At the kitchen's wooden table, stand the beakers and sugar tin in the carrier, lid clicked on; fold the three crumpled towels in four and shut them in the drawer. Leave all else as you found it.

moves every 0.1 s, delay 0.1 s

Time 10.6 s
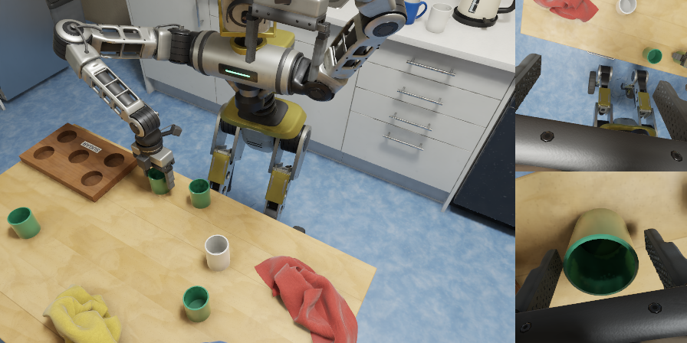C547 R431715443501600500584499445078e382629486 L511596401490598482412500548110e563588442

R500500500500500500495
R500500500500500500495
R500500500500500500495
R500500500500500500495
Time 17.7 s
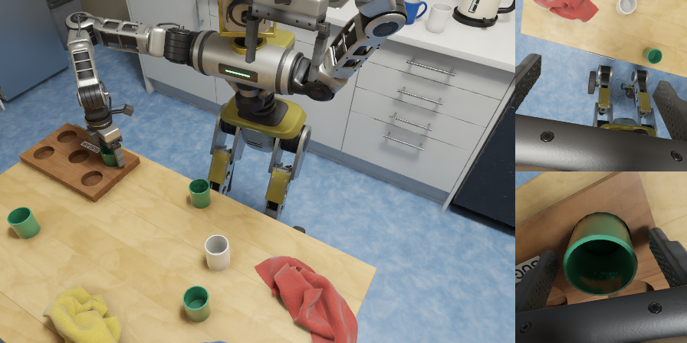C547 R392712465500600500572500431088e370645533 L511596401490598482412500548110e563588442

R500483500
R503479499
R506477497
R512478494501498500500
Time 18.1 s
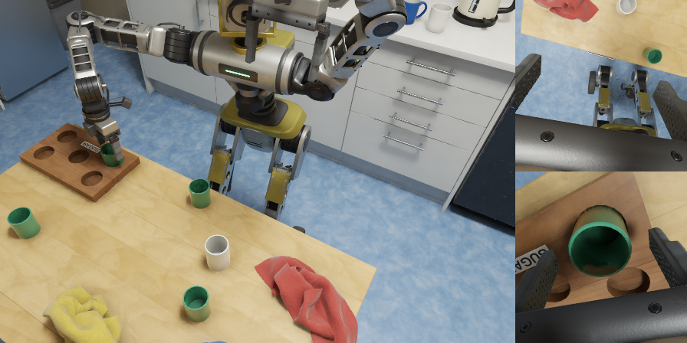C547 R393704465500600500572500431088e370643533 L511596401490598482412500548110e563588442

R519480491501496500500
R526484488500494500500
R530488486500494500500e502481473
R533492485500494500500e505480467
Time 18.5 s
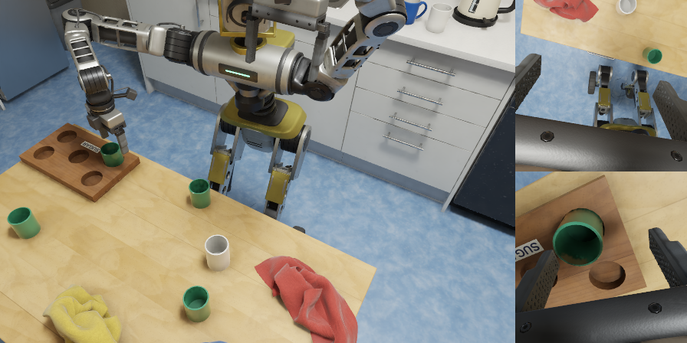C547 R400696461500600500576500435088e370639526 L511596401490598482412500547110e563588442

R534495483500494500500e506482465
R535498483500494499500e508484465
R535499484500494499500
R535500484500495500500
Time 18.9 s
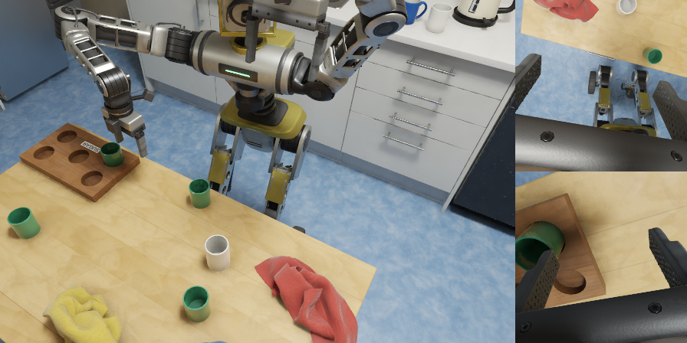C547 R415694454500600500582501442088e372630511 L511596401490598482412500547110e563588442

R535500483500495500500
R535500483500494499500
R535500484499494499500e519491466
R535500484499494500500e521491467
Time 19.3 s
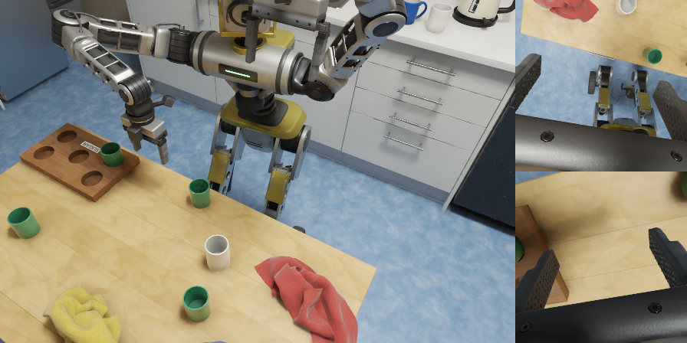C547 R432694445500600501587501450088e381625490 L511596401490598482412500547110e563587442

R535500483500494500500e523494467
R534502483500494499500e524497469
R533505484500494499500
R532510486499494500500
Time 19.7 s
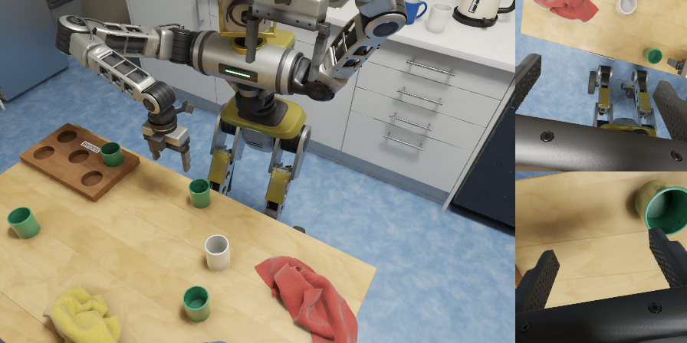C547 R447694438500600501591500459088e391623476 L511596400490598482412500547110e563588442

R529515487499494500500
R524519488500494500500
R519523491500495499500
R512526494500497499500
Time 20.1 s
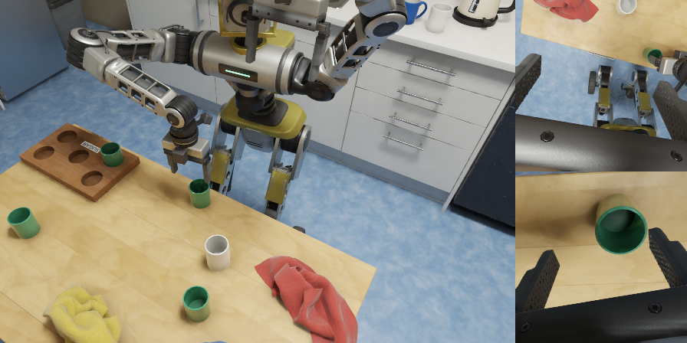C547 R459701432500600501594501467088e400627466 L511596401490598482412500547110e563588442

R506526497
R503523499e506508493
R501519499
R500513499
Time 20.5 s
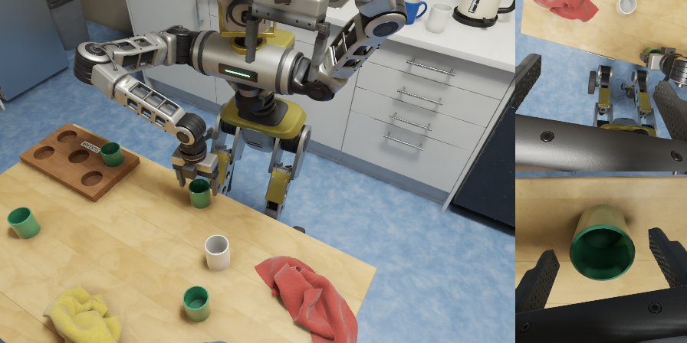C547 R462711431500600501595500469088e402631463 L511596401490598482412500548110e563587442

R500510501
R500505500
hold
R500500500
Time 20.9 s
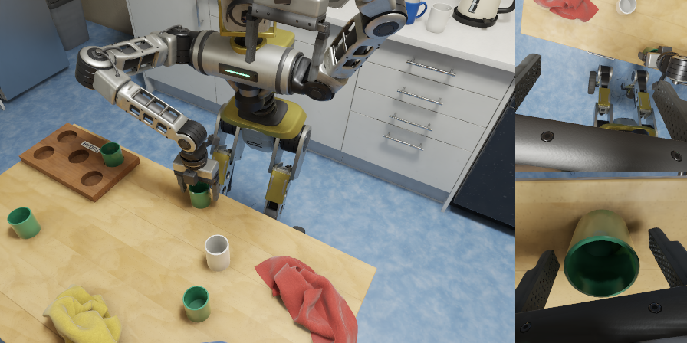C547 R462716431500600501595500468088e402633462 L511596401490598482412500548110e563587442

hold
R500500500500500500495
hold
R500500500500500500495
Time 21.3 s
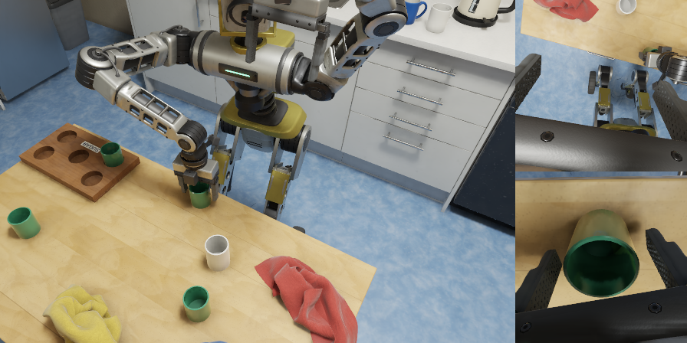C547 R462716430500600500595500468083e402633462 L511596401490598482412500547110e563587442

hold
R500500500500500500495
hold
R500500500500500500495
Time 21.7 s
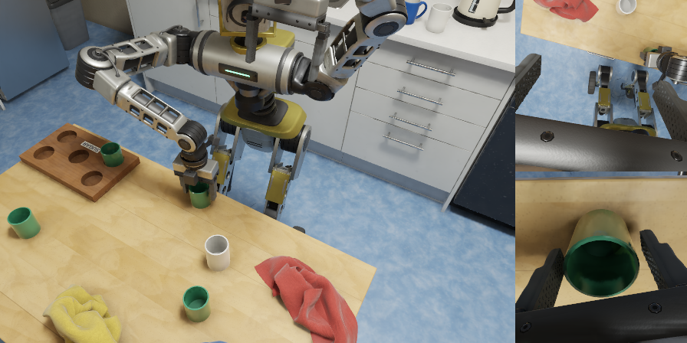C547 R462716430500600500595500468073e402634462 L511596401490598482412500547110e563587442

hold
R500500500500500500495
hold
R500500500500500500495
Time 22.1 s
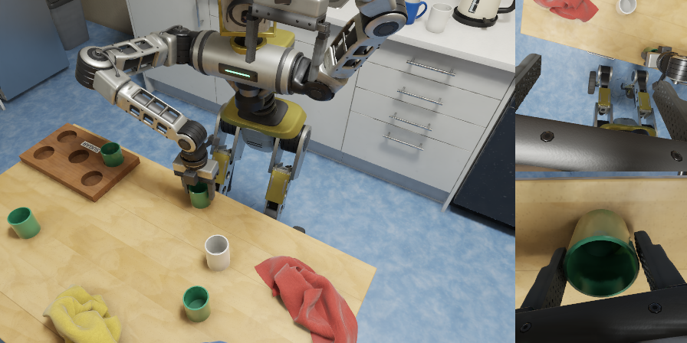C547 R462716430500600500595500468063e402634462 L511596401490598482412500547110e563587442

hold
R500500500500500500495
hold
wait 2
R500496500
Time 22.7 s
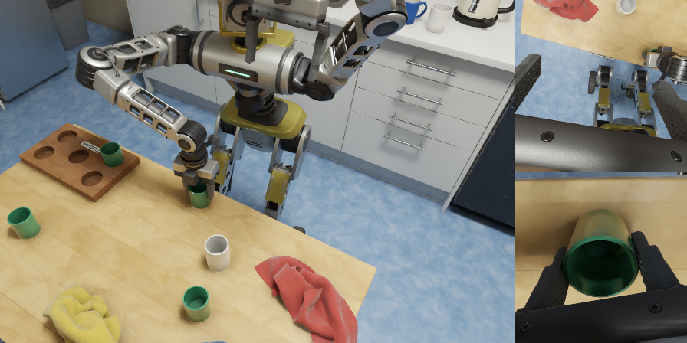C547 R462716430500600500595500468058e402634462 L511596401490598482412500548110e563587442

R500492500
R500487500
R499484501
R496481502
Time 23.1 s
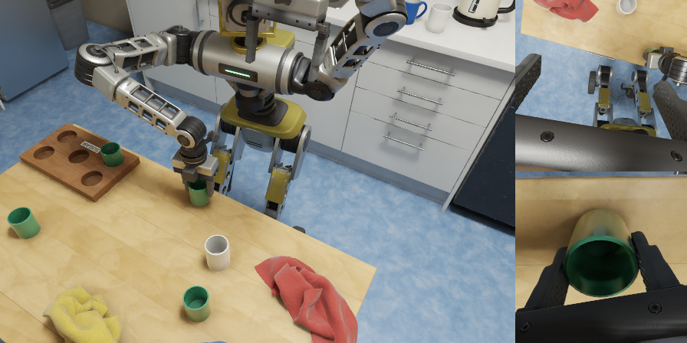C547 R462712431500600500595500468058e402632462 L511596401490598482412500547110e563587442

R493478503
R486477506500503500500
R479479510500507500500
R472481514500510501500
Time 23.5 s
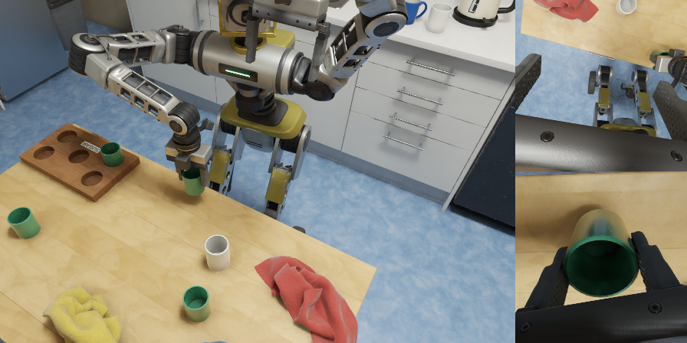C547 R456701433500600500593500464058e396626469 L511596400490598482412500548110e563587442

R467482516500511501500e476488531
R464482517500511500500e474490536
R463482518500511500500
R463483518500511501500
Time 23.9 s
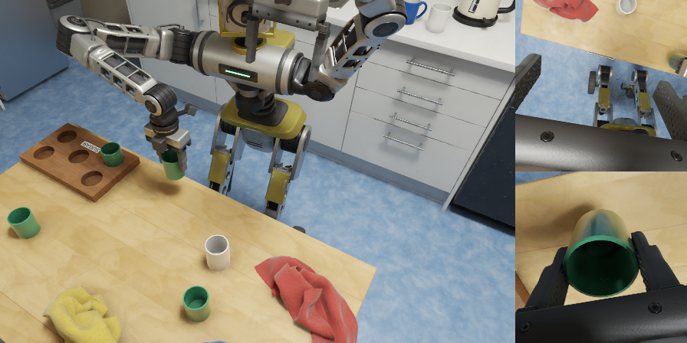C547 R443694440500600499587500450058e388623480 L511596401490598482412500548110e563588442

R463485518501511501500
R462488519501510500500
R462492519500510500500e482506542
R461495520500509501500
